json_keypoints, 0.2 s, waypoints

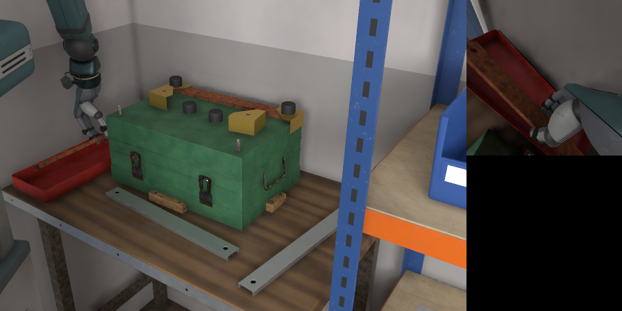R 579 -14 75, -20 -52 -83, 46 70 -55, 30, tips 16 23 124, 22 68 125, 5 68 125. Base. Camera -583 -465 634, 88 9 -46, 9 -100 -1
{"arm": {"points": [602.6, 48.6, 174.6, 567.2, -31.5, 88.8, 590.2, 3.3, 61.3], "thumb": [15.9, 23.1, 124.4], "index": [21.8, 67.7, 125.5], "middle": [4.8, 68.4, 124.9]}, "base": [0.0, 0.0, 0.000]}

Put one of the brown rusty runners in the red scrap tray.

{"arm": {"points": [602.6, 48.8, 157.4, 570.7, -26.2, 67.6, 586.9, -1.8, 48.3], "thumb": [18.9, 52.3, 115.3], "index": [20.3, 48.4, 119.5], "middle": [4.9, 58.8, 121.3]}}
